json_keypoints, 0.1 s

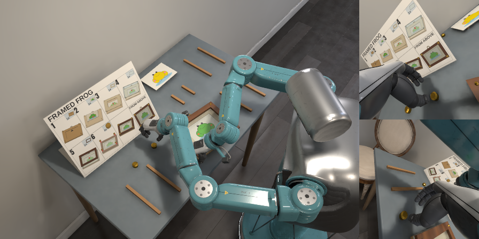R 498 111 76, 7 2 -100, 95 31 7, 33, tips 15 23 124, 24 71 125, 6 71 125. L 689 48 77, 7 -1 -100, -99 11 -7, 34, tips 15 -22 124, 24 -71 125, 7 -71 125. Base. Camera 320 742 1234, 20 -56 -80, -94 -33 -1
{"right": {"points": [489.7, 107.8, 195.8, 472.6, 102.4, 74.2, 523.3, 119.0, 78.1], "thumb": [15.2, 22.6, 124.2], "index": [23.5, 71.0, 125.1], "middle": [6.3, 71.1, 124.9]}, "left": {"points": [680.5, 48.5, 196.7, 662.3, 50.9, 75.2, 715.6, 44.7, 78.9], "thumb": [15.0, -22.3, 124.0], "index": [23.5, -71.3, 125.0], "middle": [6.7, -71.0, 125.0]}, "base": [0.0, 0.0, 0.000]}

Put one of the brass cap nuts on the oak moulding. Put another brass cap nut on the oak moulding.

{"right": {"points": [489.9, 108.5, 167.9, 472.5, 102.8, 46.3, 523.4, 119.9, 50.1], "thumb": [15.4, 22.3, 124.3], "index": [23.5, 71.1, 125.1], "middle": [6.3, 71.2, 124.9]}, "left": {"points": [681.4, 49.4, 168.7, 662.7, 51.9, 47.1, 716.6, 45.6, 50.8], "thumb": [15.2, -22.5, 123.9], "middle": [6.7, -70.9, 125.0]}}
